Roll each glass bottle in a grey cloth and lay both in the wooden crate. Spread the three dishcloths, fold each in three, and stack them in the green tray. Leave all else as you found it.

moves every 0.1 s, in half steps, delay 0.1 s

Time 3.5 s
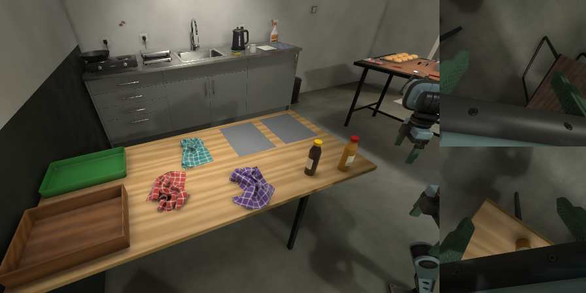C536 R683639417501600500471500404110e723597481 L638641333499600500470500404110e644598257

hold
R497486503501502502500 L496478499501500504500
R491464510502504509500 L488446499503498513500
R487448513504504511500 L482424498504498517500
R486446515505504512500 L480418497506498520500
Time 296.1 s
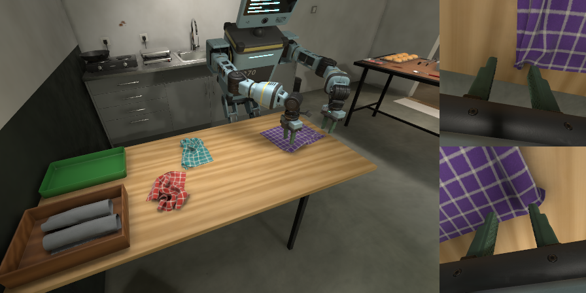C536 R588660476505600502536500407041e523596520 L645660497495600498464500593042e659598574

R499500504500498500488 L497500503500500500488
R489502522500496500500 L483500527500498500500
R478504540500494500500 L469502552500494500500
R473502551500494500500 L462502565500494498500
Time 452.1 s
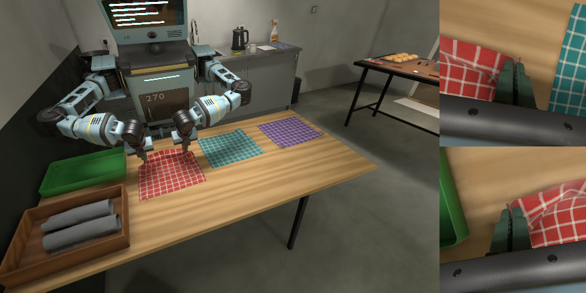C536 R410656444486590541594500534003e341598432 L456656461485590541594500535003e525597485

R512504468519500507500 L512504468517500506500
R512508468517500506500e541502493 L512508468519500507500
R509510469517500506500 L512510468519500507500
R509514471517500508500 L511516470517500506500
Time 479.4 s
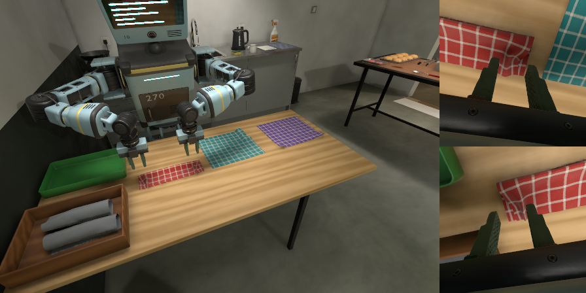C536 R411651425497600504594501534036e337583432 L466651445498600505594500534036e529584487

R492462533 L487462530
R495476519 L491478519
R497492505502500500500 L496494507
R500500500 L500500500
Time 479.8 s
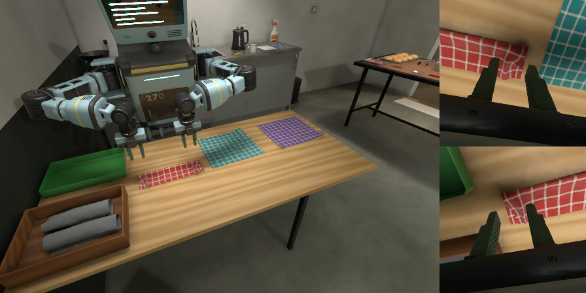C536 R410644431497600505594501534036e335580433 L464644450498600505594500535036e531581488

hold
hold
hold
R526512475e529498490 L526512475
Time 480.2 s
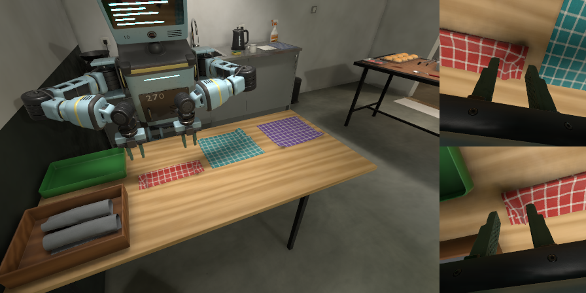C536 R410644431497600505594501534036e335580433 L464644450498600505594500535036e531581488

R553522449500500498500 L553522451500502500500
R566526438 L568528440
R566526440 L568528440
R561526443 L565526442e503510503
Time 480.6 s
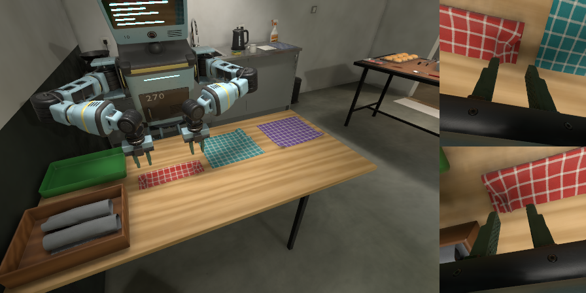C536 R422649419497600506594500534036e348582430 L477650438498600506594500534036e533584489

R561526441 L563524441498500500500e500508500
R563526441499498498500 L563524441e495512497
R561524445 L560526446e489516493
R537514464 L539516466
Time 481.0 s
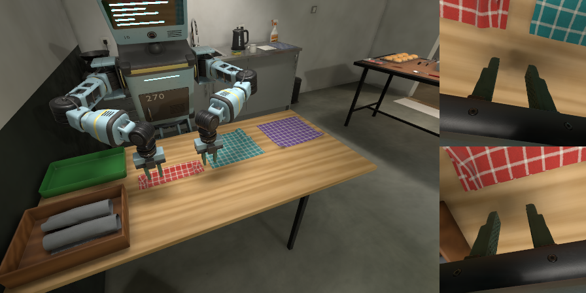C536 R434654408498600506594500535036e360586428 L489654427498600506594500534036e532586489

R513506489498500500500 L513506489498500500500
hold
hold
R499500498
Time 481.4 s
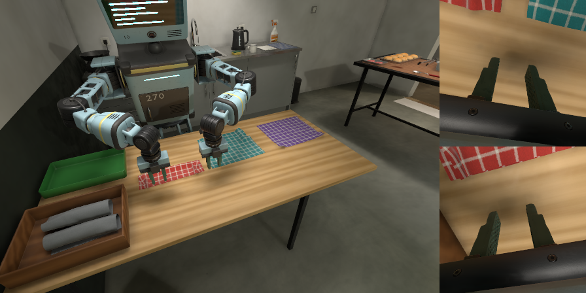C536 R437655405498600505594500535036e367587429 L492656425498600505594500534036e531587488

B499502500
B498506500
B496511500
B494516500
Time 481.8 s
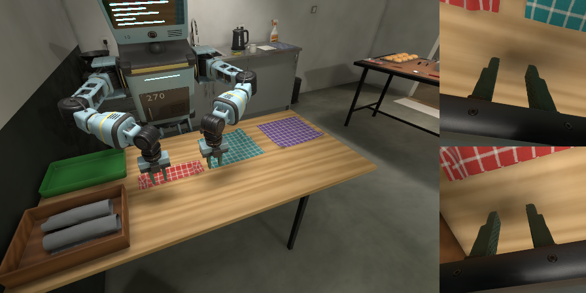C536 R438656406499600505594499535036e367587429 L493656425499600505594500534036e532587489

B492520501
B490523501
B489526500
B488530500
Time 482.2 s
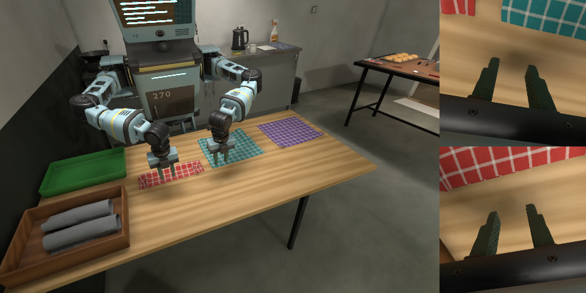C536 R446656413498600505594500535036e374587435 L501656432498600505594500534036e538587495

B487533501
B486535501
B485536501
B485537501
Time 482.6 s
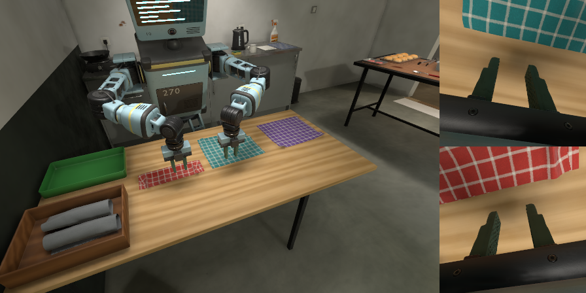C536 R459656425498600505594500535036e388587448 L514656444498600505594500534036e553587508

B484538501
B484538500
B485537500
B486536501
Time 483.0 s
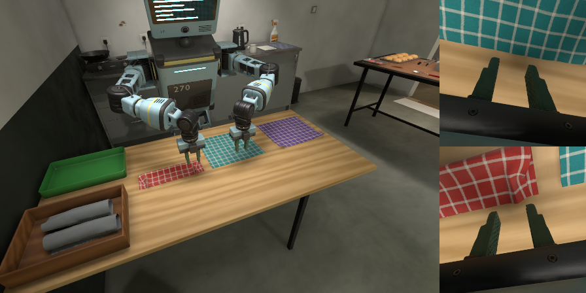C536 R471655435498600505594500535036e398587457 L526656455498600505594500534036e563587517

B486535501
B486533501
B487531500
B489527500
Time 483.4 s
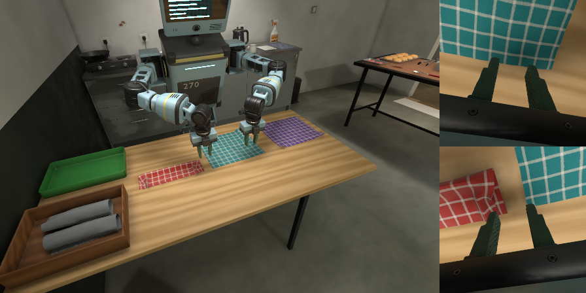C536 R483655446498600505594500535036e411587468 L538656466498600505594500534036e575587528

B491524500
B492520501
B493516501
B495512500
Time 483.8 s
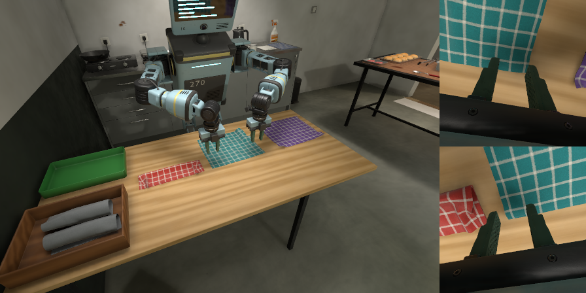C536 R491656453498600505593500535036e419587475 L546656473498600505594500535036e584587536

B497507500
hold
hold
hold
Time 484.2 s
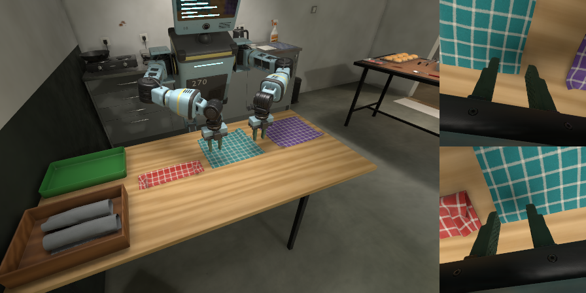C536 R493655455498600505593500536036e422587478 L548656475498600505594500535036e586587539

hold
hold
R502514490 L502514492
R505528481500502500500 L504528482
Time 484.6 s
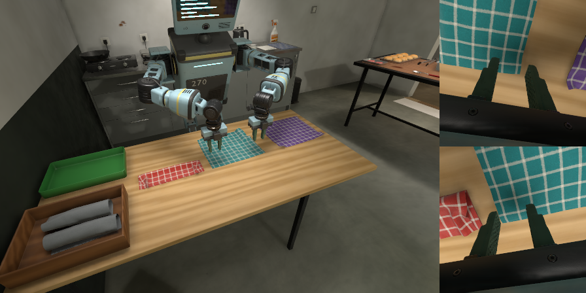C536 R493656455498600505593500536036e422587478 L548656475498600505594500535036e586587539

R505534479 L505534481
R505532479 L505532481500502500500
R505532479 L503532480
R505534479500502500500 L503534480
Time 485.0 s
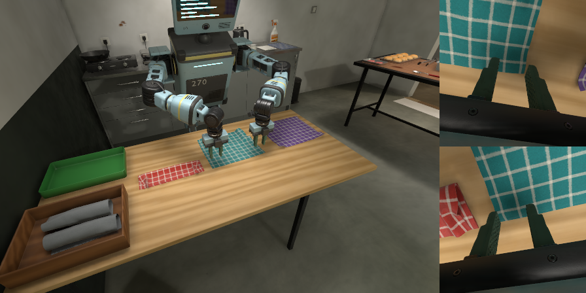C536 R494663450498600505594500535036e426591478 L549663471498600505594500534036e583591537

R504540482 L504538484
R502542490 L504542493
R501526496 L501526496
R500506498 L500508498
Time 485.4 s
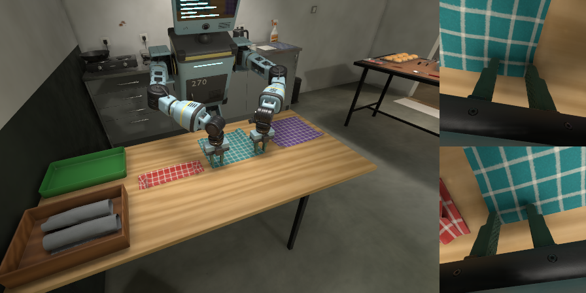C536 R495671447498600506594500534036e430596480 L550671468498600505594500534036e579596535

hold
hold
R500502500
R500504500 L500504500
R500508502 L500506502
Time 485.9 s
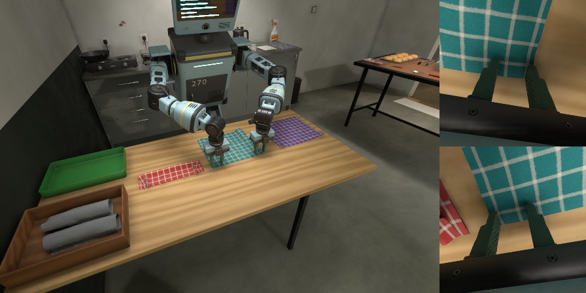C536 R495671447499600506594500534036e430596480 L550671468498600505594500534036e578596535

R500508502 L500508502
R500508500 L500510500
R500510500
R500510500500500502493 L500510502500500500493
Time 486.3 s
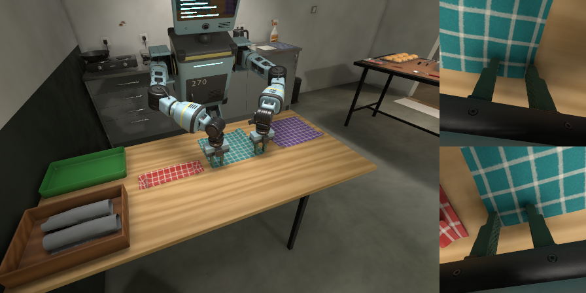C536 R495672447499600505594500534036e430597480 L550672468499600505594500534036e578597535

R502510500 L498508500
R504510501500500500490 L496510499502500500494
R506508501500500500490
R506508501502500500490 L496508499502500500493
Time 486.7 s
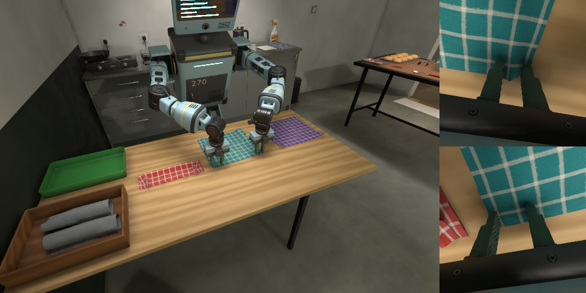C536 R495672447499600505594500534036e431597480 L549672468499600504594500534023e578597534

R508508502502500500490 L494508499
R504508501500500500490 L496508499500500500494
R502508500500500502490 L494508499
R502508500501500502492 L496508499500500500495
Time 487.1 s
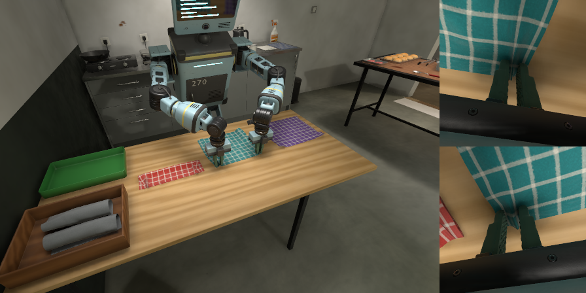C536 R497672448499600505594499534016e432597480 L548672467499600504594500534011e577597534

R504510501502500500493 L494508499502500500495
R502510500 L496508499
R502510500500500502495 L496510499
hold
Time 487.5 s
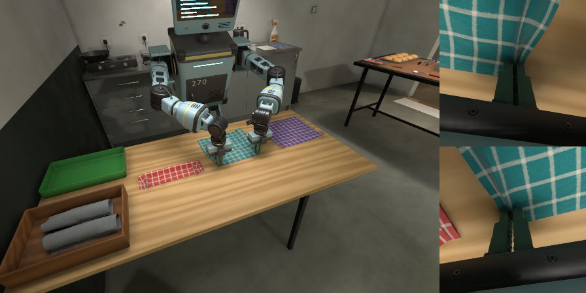C536 R498672448499600505594499534005e433597480 L547672467498600505594500534003e576597534

hold
hold
L500508500
hold
hold
L500506500
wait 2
R494492507502500500500 L497492505
